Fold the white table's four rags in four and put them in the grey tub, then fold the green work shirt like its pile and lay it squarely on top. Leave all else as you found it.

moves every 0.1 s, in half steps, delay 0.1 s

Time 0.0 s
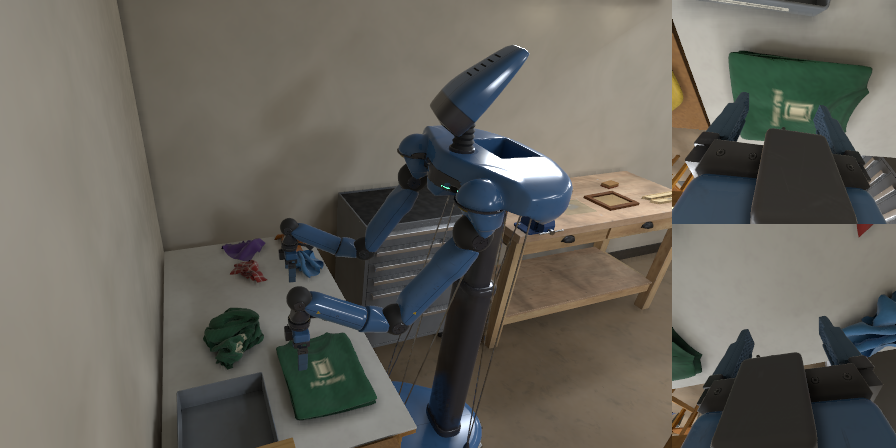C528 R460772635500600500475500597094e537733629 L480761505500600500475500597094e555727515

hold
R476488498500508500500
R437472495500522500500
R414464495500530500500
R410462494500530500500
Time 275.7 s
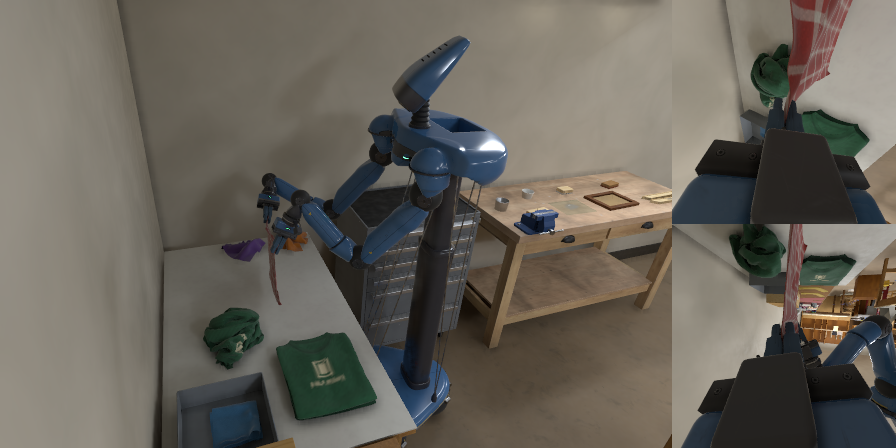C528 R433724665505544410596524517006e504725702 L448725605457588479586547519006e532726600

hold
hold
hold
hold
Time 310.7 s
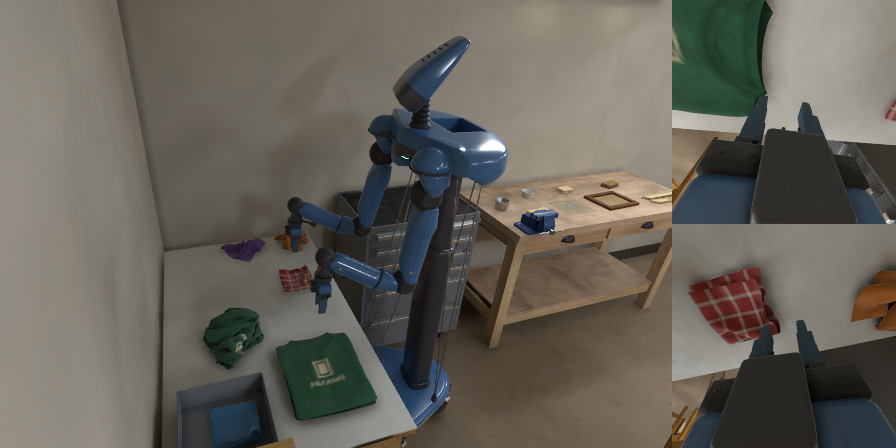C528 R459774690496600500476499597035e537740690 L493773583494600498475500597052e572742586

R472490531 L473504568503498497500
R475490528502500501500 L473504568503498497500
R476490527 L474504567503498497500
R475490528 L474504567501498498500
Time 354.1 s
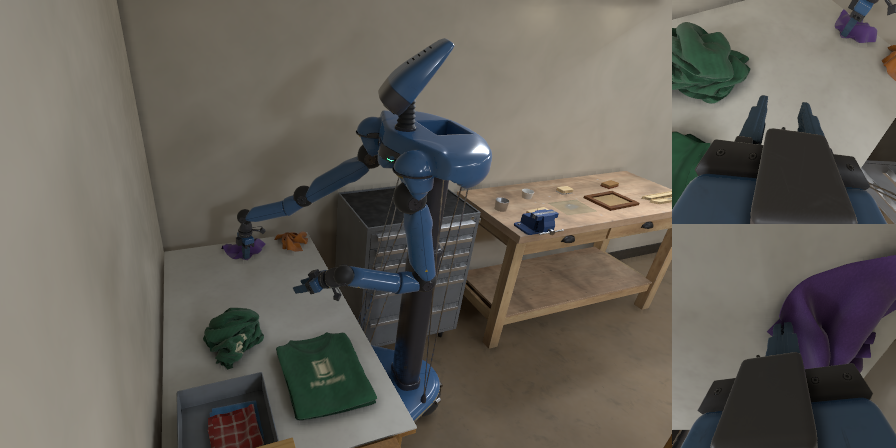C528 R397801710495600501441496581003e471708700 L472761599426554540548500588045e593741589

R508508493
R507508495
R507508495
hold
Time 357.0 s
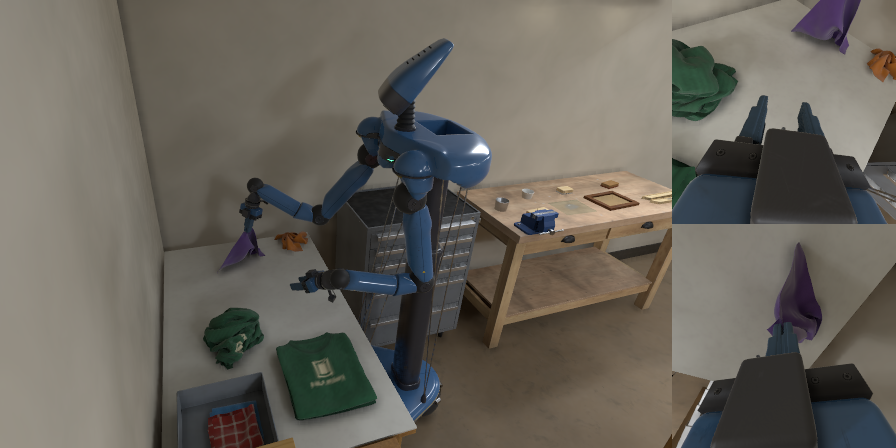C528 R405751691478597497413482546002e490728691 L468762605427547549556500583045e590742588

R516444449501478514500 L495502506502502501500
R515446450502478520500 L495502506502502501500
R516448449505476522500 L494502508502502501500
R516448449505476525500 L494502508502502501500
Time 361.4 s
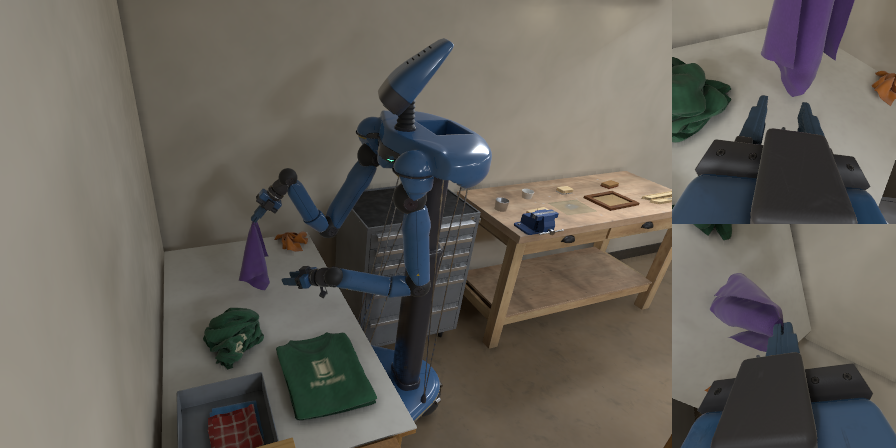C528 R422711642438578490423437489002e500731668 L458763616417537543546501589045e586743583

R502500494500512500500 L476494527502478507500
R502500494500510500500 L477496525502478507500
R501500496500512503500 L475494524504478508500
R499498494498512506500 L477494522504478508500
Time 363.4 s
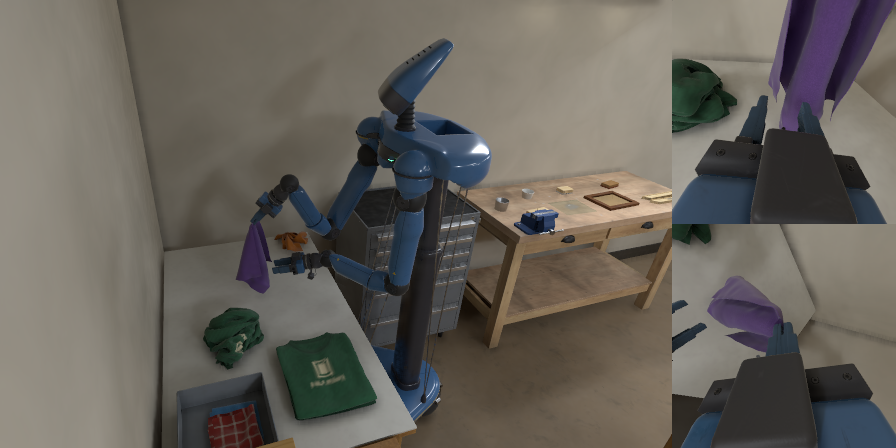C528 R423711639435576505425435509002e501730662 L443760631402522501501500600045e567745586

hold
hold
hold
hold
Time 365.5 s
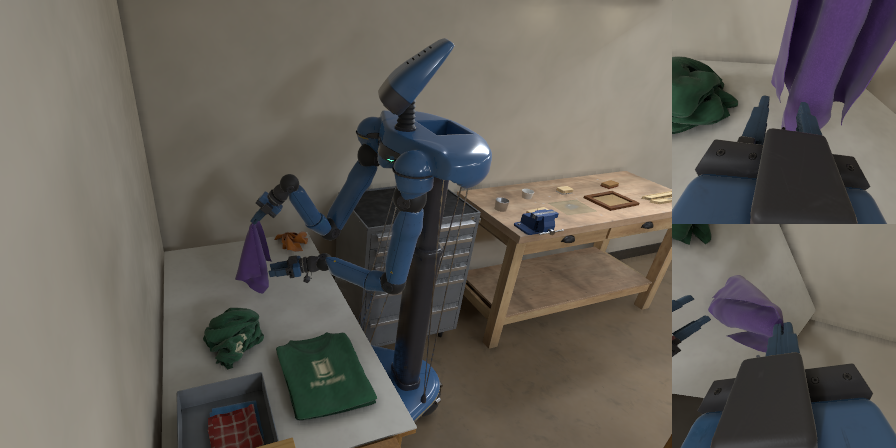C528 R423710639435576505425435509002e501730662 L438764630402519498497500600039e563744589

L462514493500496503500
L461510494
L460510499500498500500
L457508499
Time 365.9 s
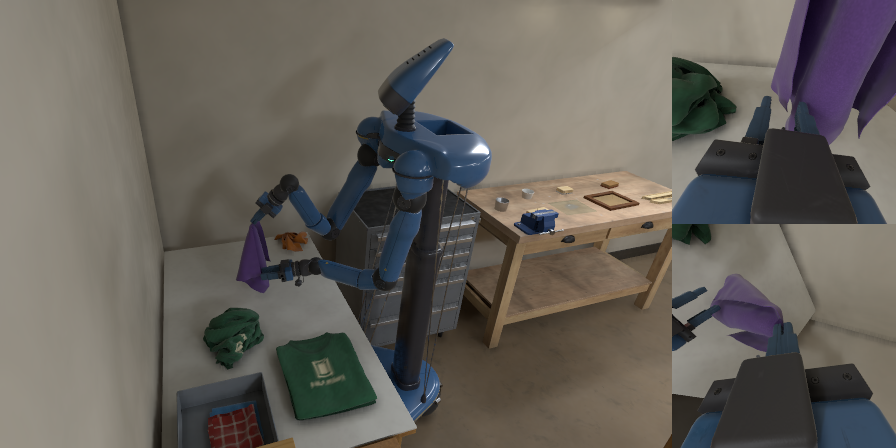C528 R423710639435576505425435509002e501730662 L429768629402517495495500600036e555743593

L459504500
L474502500
L493500499
hold
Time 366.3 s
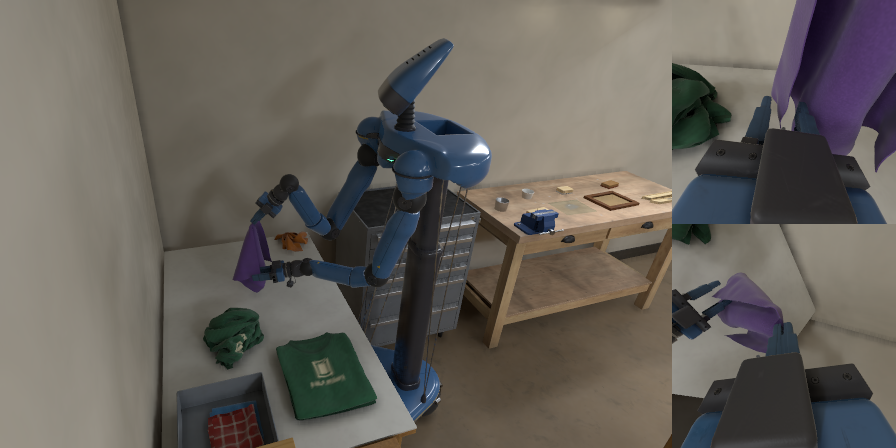C528 R423711639435576505425435509002e501730662 L421769628402517494494500600036e548742596

hold
hold
hold
hold
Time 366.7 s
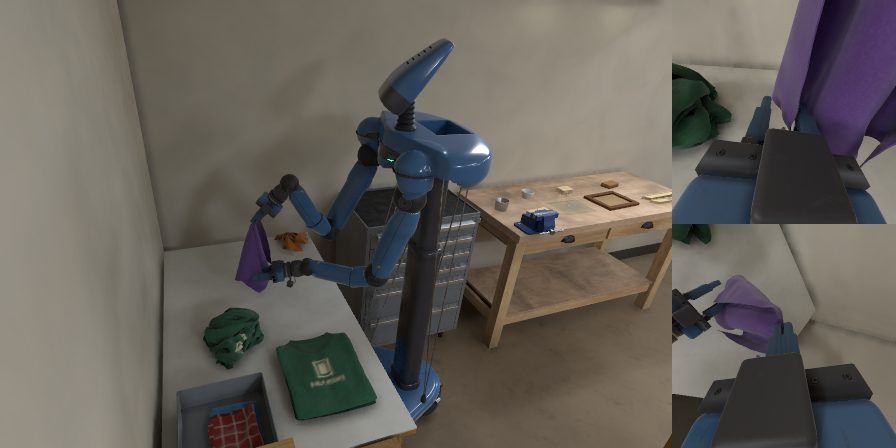C528 R423710639435576505425435509002e501730662 L421769628402517494494500600036e548742596

hold
hold
L500498500500500500495
hold
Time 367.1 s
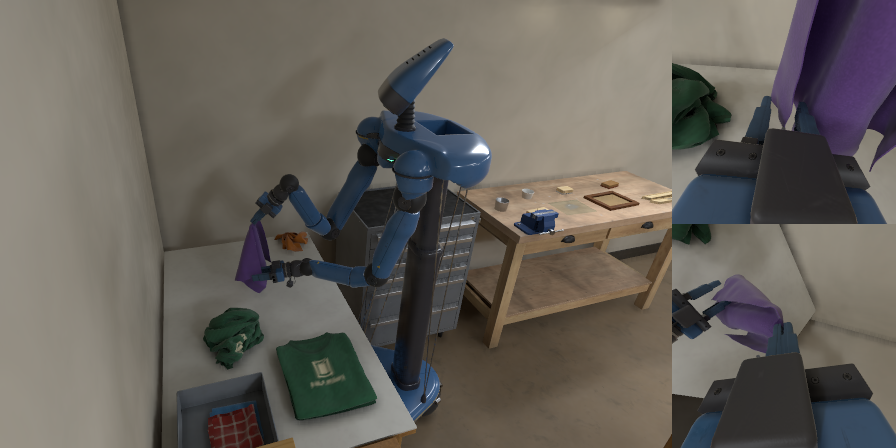C528 R423711639435576505425435509002e501730662 L421769628402517494494500600036e548742596

L500500500
hold
L502500501500500500495
hold
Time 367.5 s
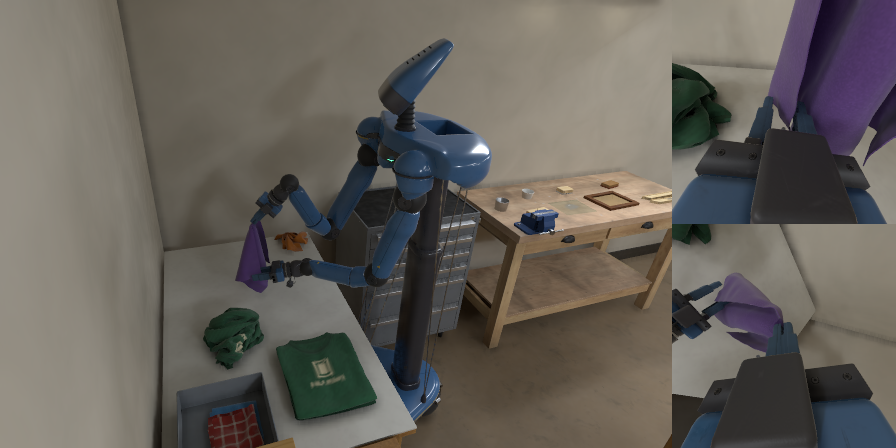C528 R423710639435576505425435509002e501730662 L421769628402517494494500600031e548742596

L501498498500500500495
hold
L500500500500500500495
hold
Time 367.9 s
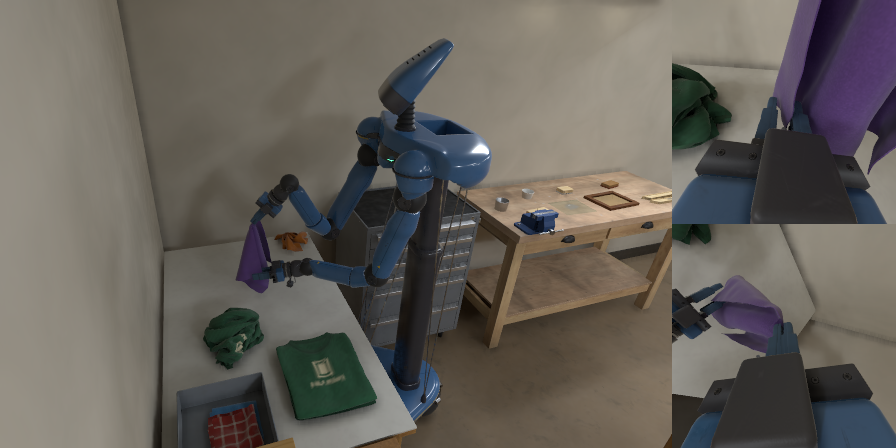C528 R423710639435576505425435509002e501730662 L421769628402517494494500600021e548742596

L500500500500500500495
hold
L500498500500500500497
hold
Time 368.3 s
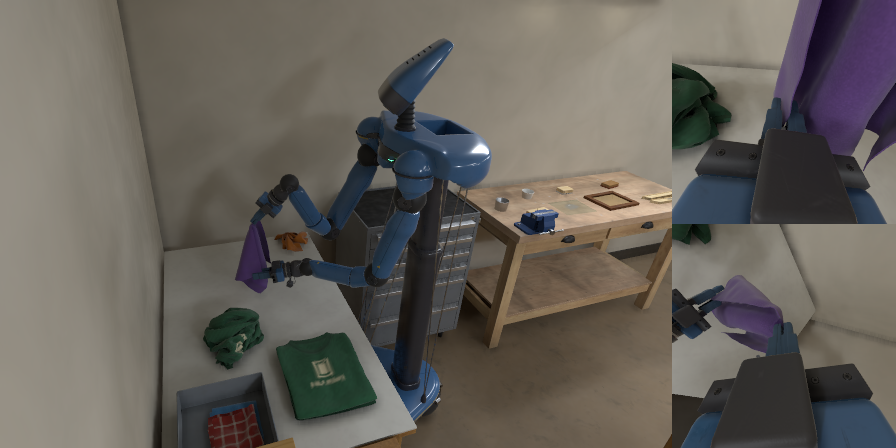C528 R423710639435576505425435509002e501730662 L421769628402517494494500600011e548742596

L502500501500500500497
hold
hold
hold
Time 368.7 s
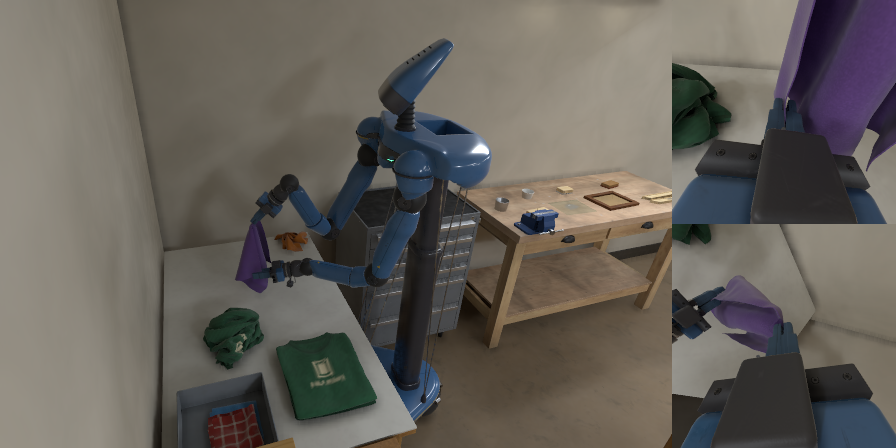C528 R423710639435576505425435509002e501730662 L421769628402517494494500600006e548742596

hold
hold
hold
hold
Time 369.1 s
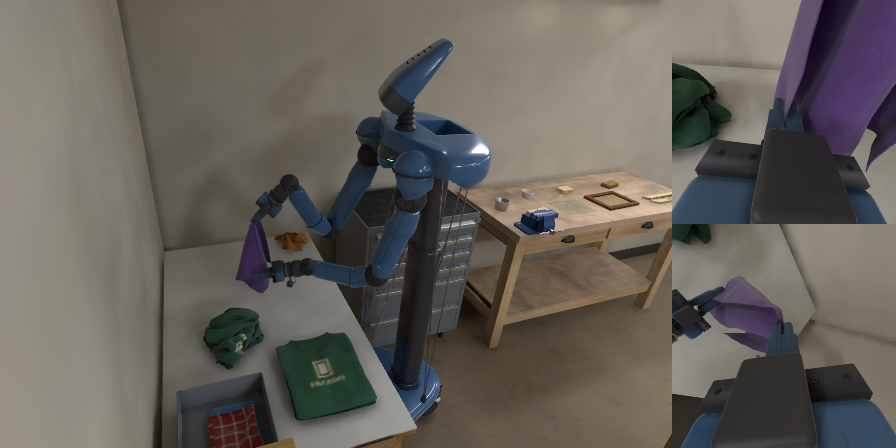C528 R423710639435576505425435509002e501730662 L421769628402517494494500600006e548742596

hold
hold
hold
hold
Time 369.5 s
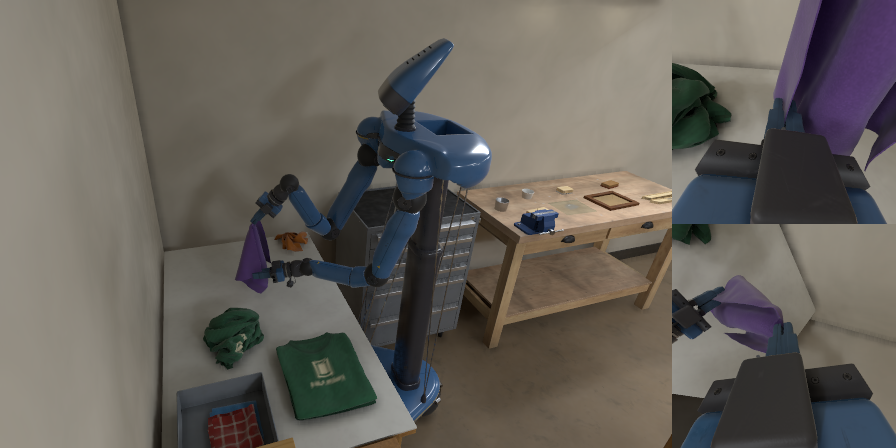C528 R423710639435576505425435509002e501730662 L421769628402517494494500600006e548742596

hold
hold
hold
hold
R498504512493494497500 L506492489500502487500
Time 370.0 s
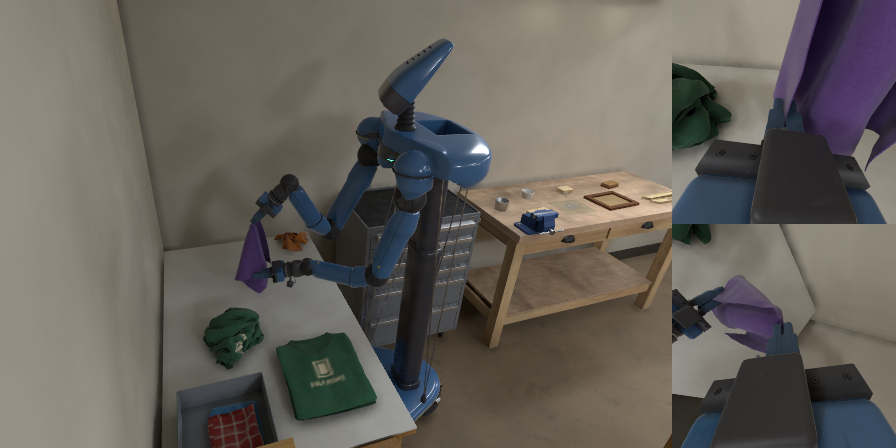C528 R423710639435576505425435509002e501730662 L421769628402517494494500600006e548742596

R497506523487486494500 L511486480500504477500
R495506529485484493500 L512484482500504472500
R495506529485484493500 L514484483500504469500
R494508526484484495500 L513482487501506467500
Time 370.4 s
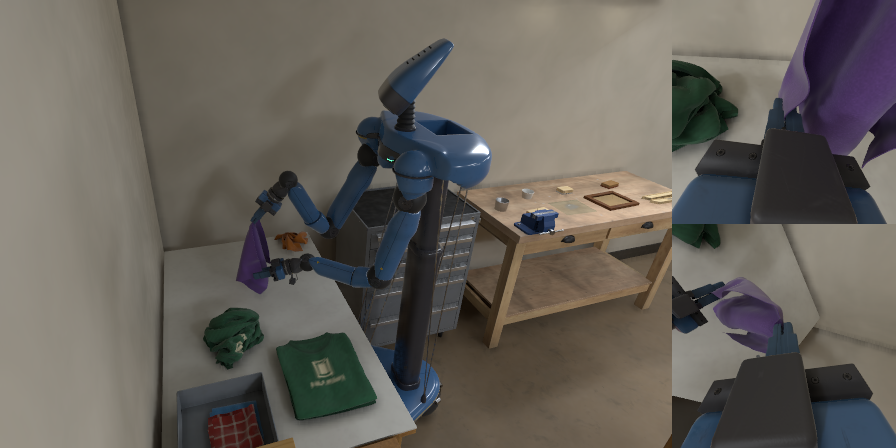C528 R422712643438578494422438508002e500731668 L423767625405531496496501600006e551743593

R495508525482484493500 L511484486501506467500
R495506525488486493500 L509482489497508472500
R495506525492488494500 L506480492490510477500
R495508522495492496500 L503478493484514479500
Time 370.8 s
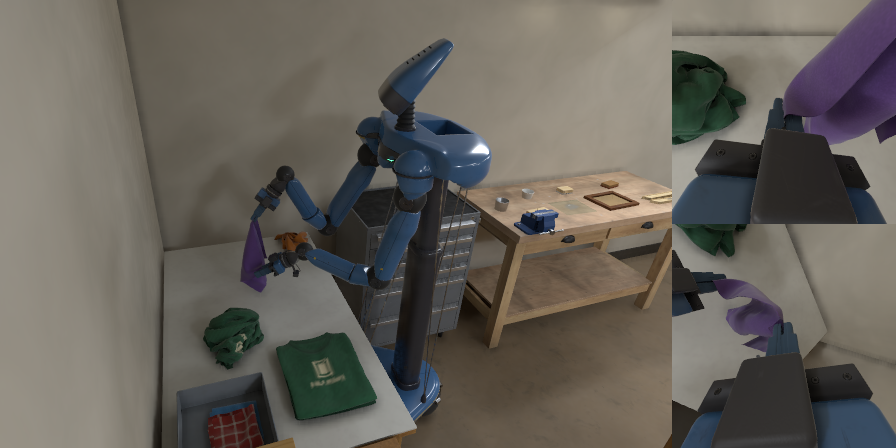C528 R421713649443579478418443505002e498732675 L426763622415552500501501600006e549742593

R495508522498496496500 L503478493481518482500
R495508522500496497500 L503478490481518482500
R494506521500496497500 L503478490481518482500
R492508519500496497500 L500476490481518482500
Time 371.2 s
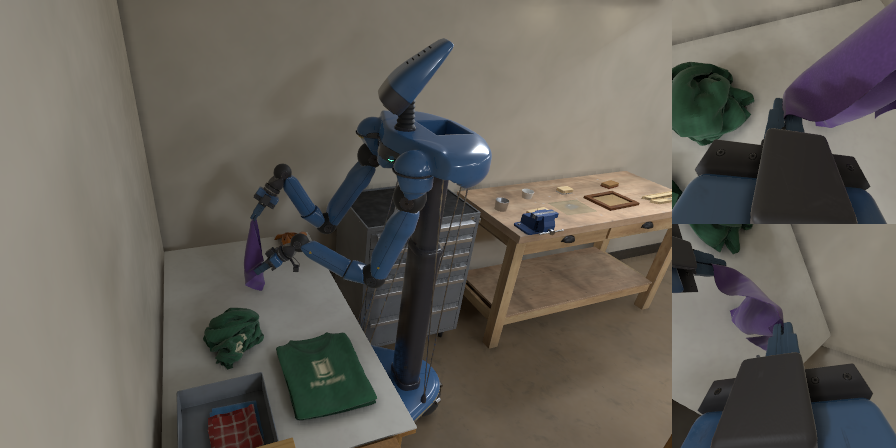C528 R420715654447580474416445502002e498732679 L427758620424564503515513598006e544741593

R492508519500496497500 L499476492480518484500
R493508518498496499500 L499478494480516484500
R493506518497494503500 L501478493481516482500
R493506518 L501476493479518481500
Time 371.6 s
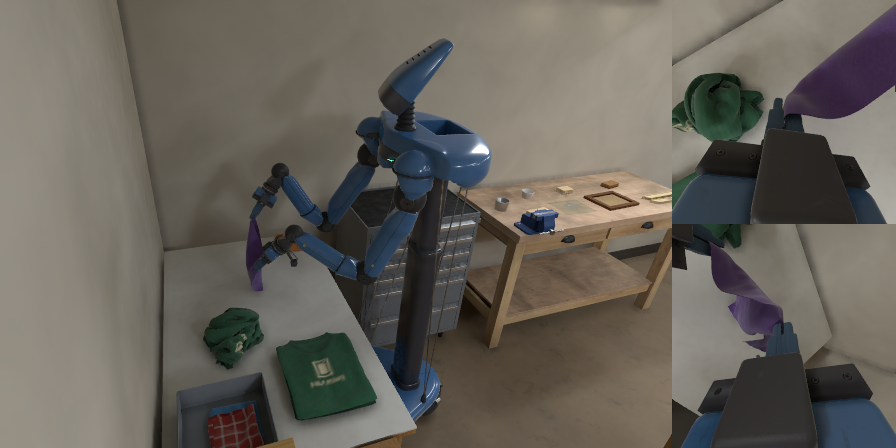C528 R418717658449581471415447500002e497732682 L427753619433574502530525592006e537738595

R493508518498496499500 L499474494478518482500
R493508518500494497500 L499474494480518484500
R493508518500494497500 L501474496481518485500
R493510518501496496500 L500474497480520486500
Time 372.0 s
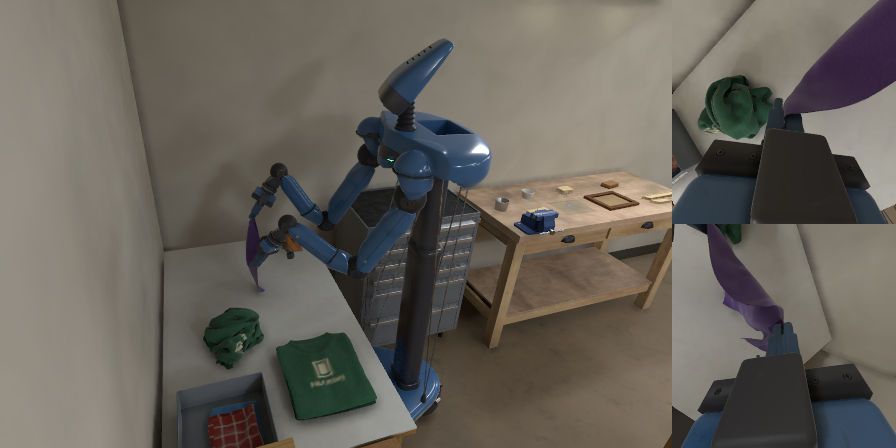C528 R416719662450581468415447497002e497732685 L427748617444583498546533582006e529734597

R493510518501496496500 L498474499479522488500
R493510518500494497500 L497472497480522489500
R493510518500494497500 L497470497482522491500
R493510518500494497500 L497470497479522491500
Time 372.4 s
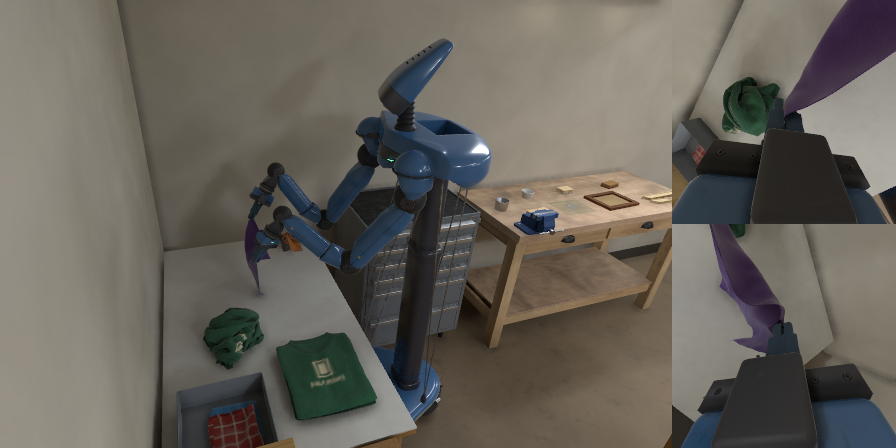C528 R414721666454582466414449493002e496732688 L426742617451587494562540568006e522730599

R493510518500494497500 L498472499479522491500
R495510516501494493500 L498472499481522492500
R495512516502494488500 L497470497481524492500
R493512518500494490500 L497470497480524489500
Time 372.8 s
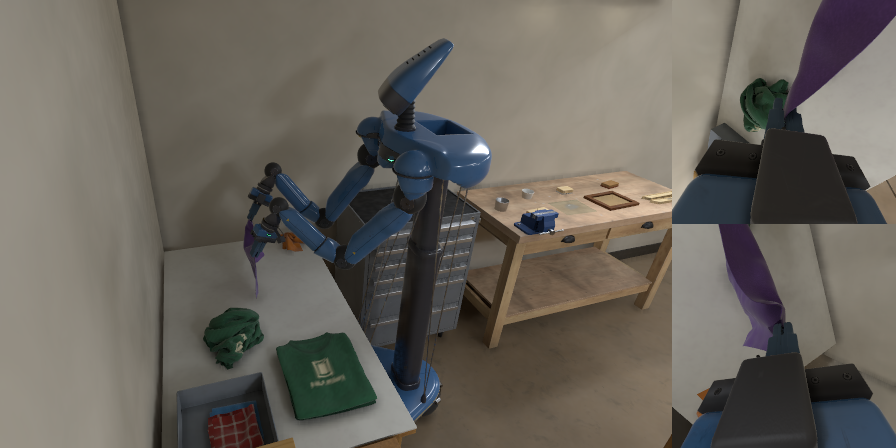C528 R413724669458584464413452489002e494731690 L426736616455589489575544549006e516726602

R492512517499494494500 L497468500480522489500
R492512517500496497500 L497468500479522491500
R493512515500496497500 L497470500481522492500
R497506510498496499500 L497480500487514494500
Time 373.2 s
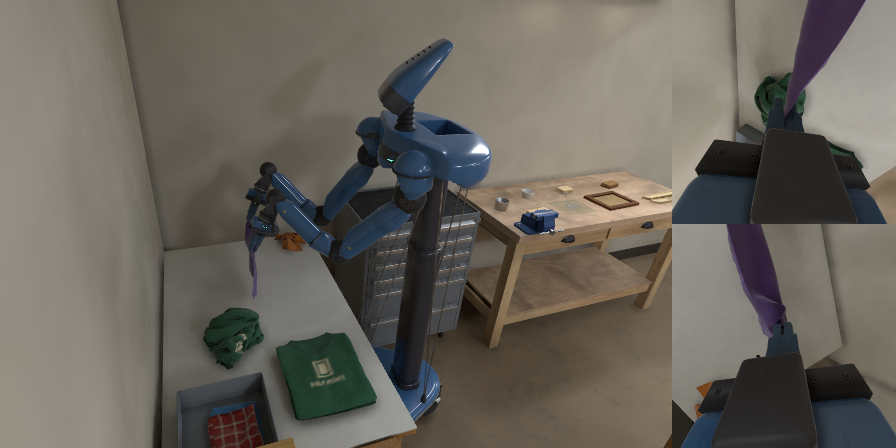C528 R411727673464586463411457486002e492729692 L425729616460590482585544528006e511721605

L500490500
L501498498500502500500
hold
hold
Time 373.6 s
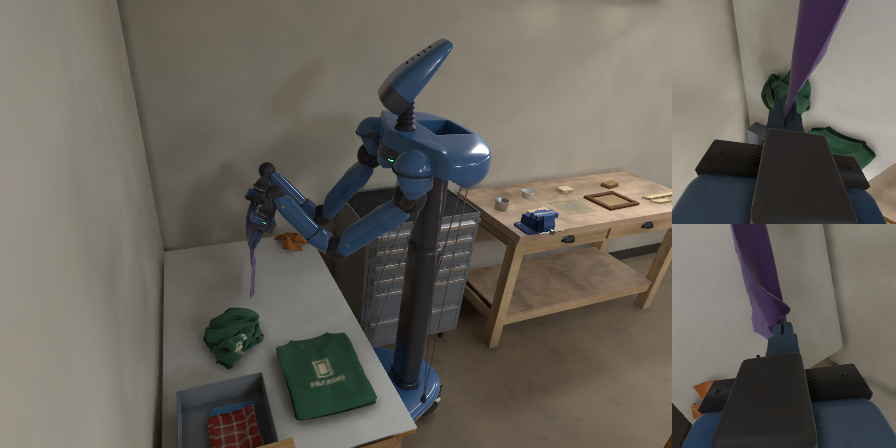C528 R411728675466586461411457484002e492729693 L424726616461590480588543520006e509719606

hold
hold
R503500500
hold
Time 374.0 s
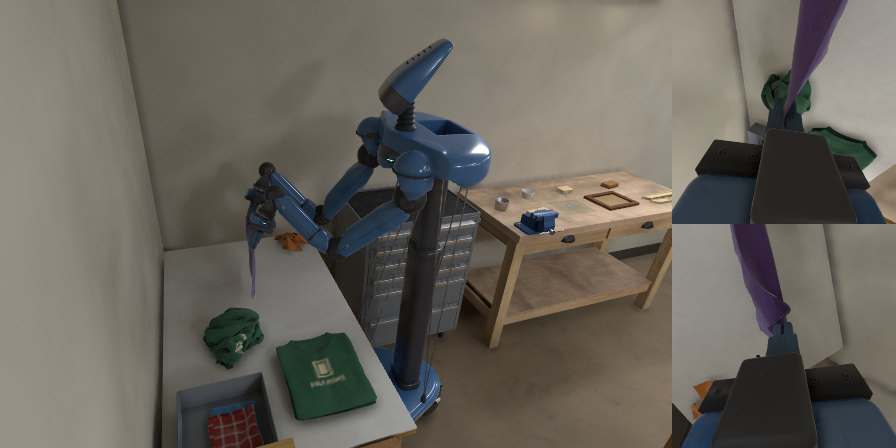C528 R411728674465586461411457484002e492729693 L424726616461590480588543520006e509720606

hold
hold
hold
hold
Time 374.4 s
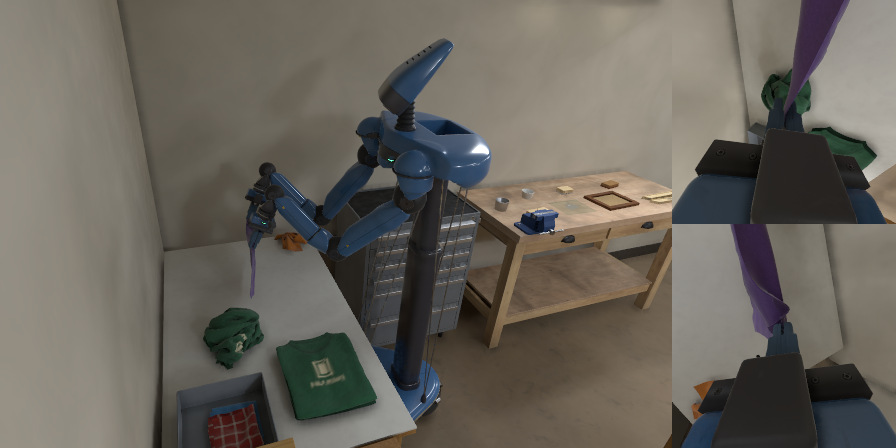C528 R411728674465586461411457484002e492729693 L424726616460590480588543520006e509720606

hold
hold
hold
hold
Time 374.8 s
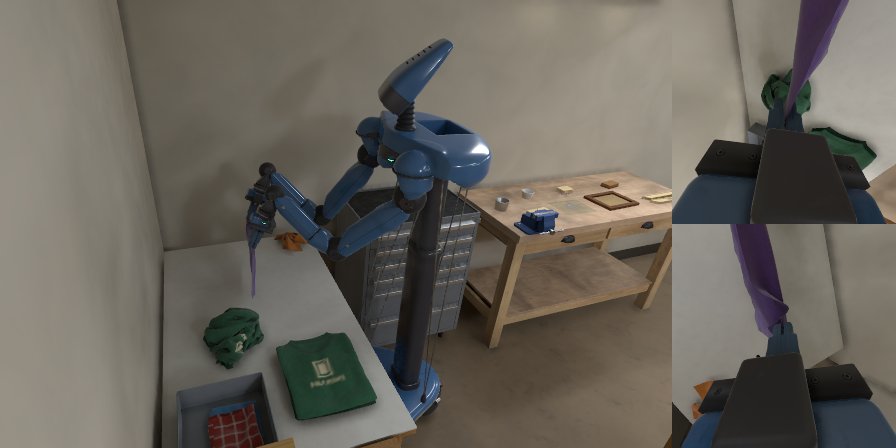C528 R411728674466586461411457484002e492729693 L424727616460590480588543520006e509720606

hold
hold
hold
hold
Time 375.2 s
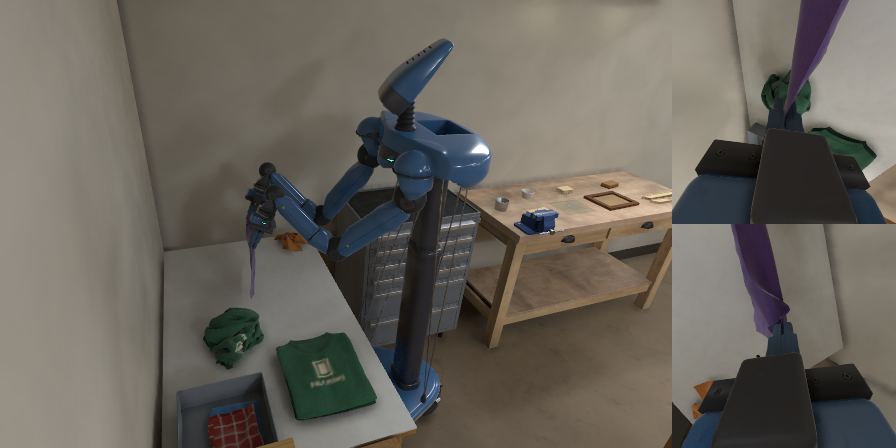C528 R411728674465586461411457484002e492729693 L424727616460590480588543520006e509720606

hold
hold
hold
hold
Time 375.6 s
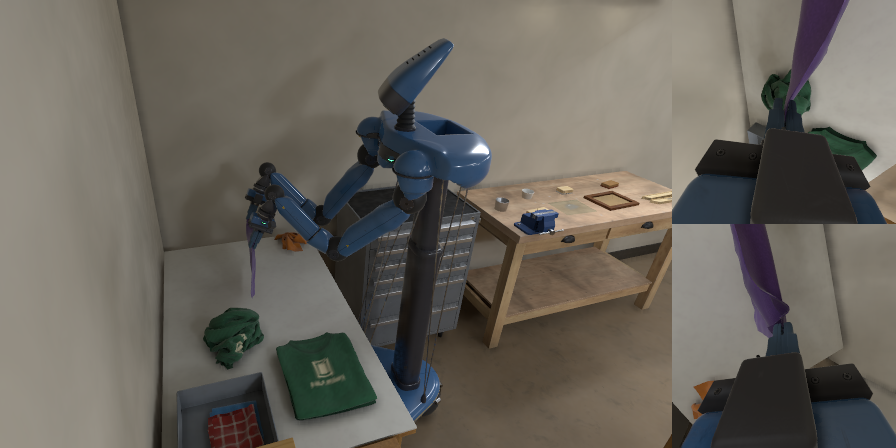C528 R411728674465586461411457484002e492729693 L424726616460590480588543520006e509720606

hold
hold
hold
hold
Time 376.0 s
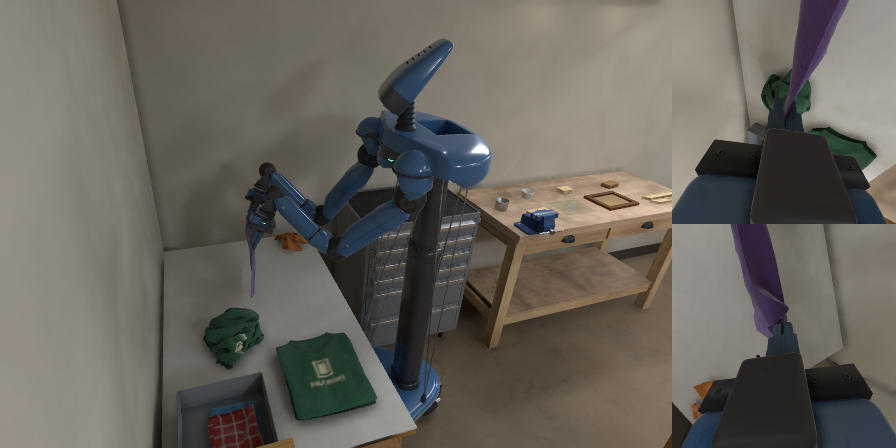C528 R411728674465586461411457484002e492729693 L424726616460590480588543520006e509720606

hold
hold
hold
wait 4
R506522505501500496500 L510524500500500497500
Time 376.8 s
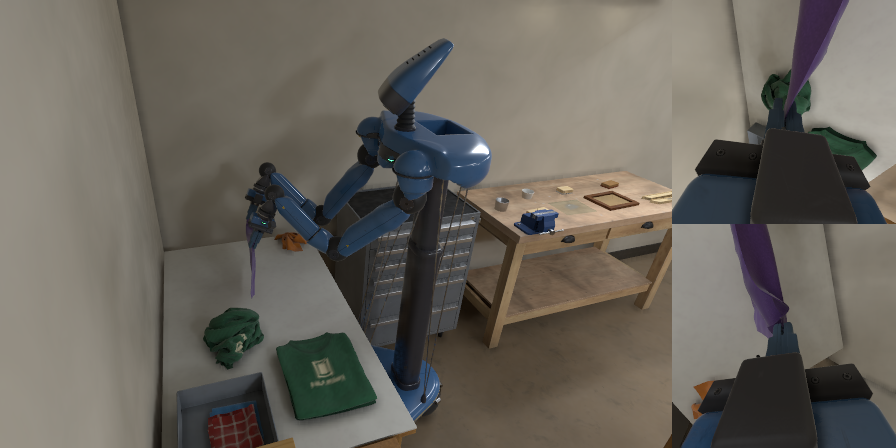C528 R411728674465586461411457484002e492729693 L424727616460590480588543520006e509720606

R512546510502498494500 L518550499501498496500
R518554512502498494500 L524556502502498494500
R524550512502500494500 L526552503502500494500
R528546510502500494500 L530548504501500496500
